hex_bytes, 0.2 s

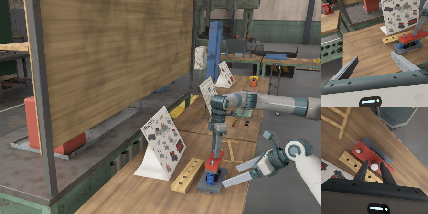R 285 640 1332, 0 100 0, 19 0 -98, 44. L 286 564 981, -64 63 44, 56 0 83, 128. Base. Camera 798, 1 29 96, 100 -2 0

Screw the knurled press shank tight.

8008008007FD80642BA7A800800800800800800000800800800
